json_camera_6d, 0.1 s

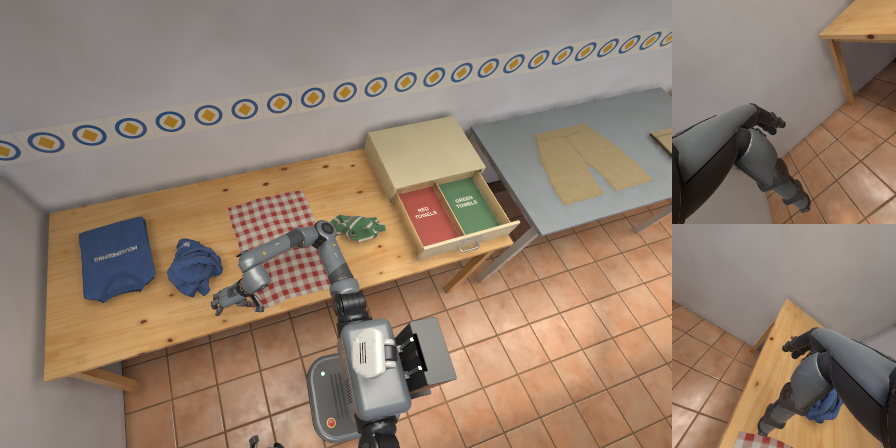R -366 299 1339, -8 49 87, -98 13 -16, 96, tips 17 -13 122, 29 106 123, 6 107 125, -18 107 121. L -331 768 1152, -8 49 87, 98 -13 16, 96, tips 17 13 122, 29 -106 123, 6 -107 125, -18 -107 121. Base. Camera 2379, 8 -49 -87
{"right": {"position": [-0.366, 0.299, 1.339], "rotation": [0.197, 0.862, -0.467, -0.977, 0.134, -0.164], "gripper": 0.096, "thumb": [0.017, -0.013, 0.122], "index": [0.029, 0.106, 0.123], "middle": [0.006, 0.107, 0.125], "ring": [-0.018, 0.107, 0.121]}, "left": {"position": [-0.331, 0.768, 1.152], "rotation": [-0.197, -0.862, 0.466, 0.977, -0.134, 0.164], "gripper": 0.096, "thumb": [0.017, 0.013, 0.122], "index": [0.029, -0.106, 0.123], "middle": [0.006, -0.107, 0.125], "ring": [-0.018, -0.107, 0.121]}, "base": [0.000, 0.000, 0.000]}

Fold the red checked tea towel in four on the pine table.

{"right": {"position": [-0.365, 0.297, 1.340], "rotation": [0.197, 0.862, -0.468, -0.977, 0.134, -0.165], "gripper": 0.096, "thumb": [0.017, -0.013, 0.122], "index": [0.029, 0.106, 0.124], "middle": [0.006, 0.107, 0.125], "ring": [-0.018, 0.107, 0.121]}, "left": {"position": [-0.331, 0.767, 1.152], "rotation": [-0.197, -0.862, 0.467, 0.977, -0.134, 0.164], "gripper": 0.096, "thumb": [0.017, 0.013, 0.122], "index": [0.029, -0.106, 0.123], "middle": [0.006, -0.107, 0.125], "ring": [-0.018, -0.107, 0.121]}, "base": [0.009, 0.000, -0.063]}
